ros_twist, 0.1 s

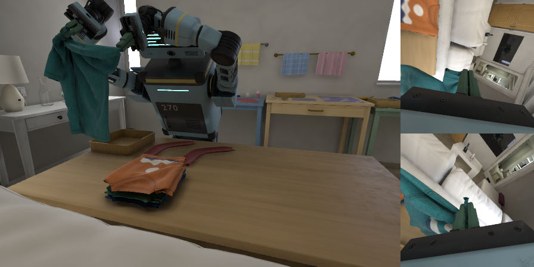R 611 -176 474, 87 1 -50, 42 -54 73, 6. L 600 22 424, 85 0 -53, 53 1 84, 2. Base. Camera 1242 486 354, -92 -30 -27, -31 95 0

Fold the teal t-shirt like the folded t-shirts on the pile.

right_twist: {linear: {x: 0.004, y: 0.049, z: 0.066}, angular: {x: -0.16, y: -0.24, z: 0.07}}
right_gripper: {position: 0.005}
left_twist: {linear: {x: -0.004, y: 0.040, z: 0.048}, angular: {x: 0.00, y: -0.10, z: 0.01}}
left_gripper: {position: 0.002}
cmd_vel: {linear: {x: 0.000, y: 0.000}, angular: {z: 0.00}}
